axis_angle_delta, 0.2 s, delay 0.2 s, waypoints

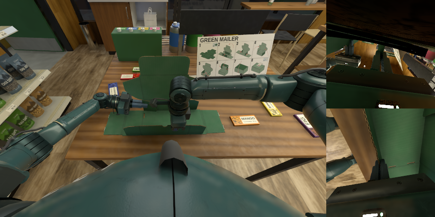R 380 -29 68, 1 0 -100, 100 7 1, 3. L 512 117 53, 7 -99 -15, 100 7 0, 6. Base. Head 3 50. Camera 105 5 516, 64 4 -77, 6 -100 0

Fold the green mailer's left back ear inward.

right position: -0.1 -0.1 -0.7; rotation: 0.03 0.92 -0.39 0.4; gripper: 0.0
left position: -0.7 1.8 -0.1; rotation: -0.30 0.54 -0.79 0.2; gripper: 3.6
base: -0.1 0.0 0.0
head: -0.1 -0.1
